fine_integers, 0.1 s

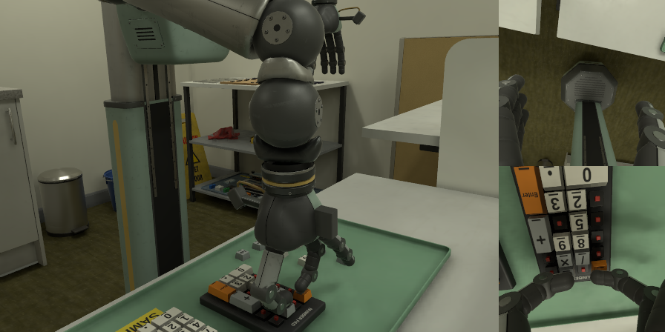R 603 -474 31, 2 7 -100, 13 99 7, 16, tips 0 -17 127, 23 103 129, 0 17 131, -23 102 129. L 399 96 276, 0 0 -100, 0 -100 0, 126, tips 0 76 145, 23 -74 147, 0 -74 147, -23 -74 147. Base. Camera 799 -881 327, -51 81 -27, 85 53 -2
60320,-47425,3061,2064,31180,1035,1648,0,-1746,12709,2303,10270,12914,0,1672,13051,-2303,10205,12935,39874,9627,27604,-31402,-8,18,12610,0,7575,14486,2303,-7407,14654,0,-7407,14654,-2303,-7407,14654,0,0,0

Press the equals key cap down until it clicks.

60074,-45973,3928,2011,31208,1121,1937,0,-1983,13036,2303,10221,12924,0,1690,13085,-2303,10252,12887,40008,9521,27584,-31404,-11,15,12610,0,7575,14486,2303,-7407,14654,0,-7407,14654,-2303,-7407,14654,7,-2,0
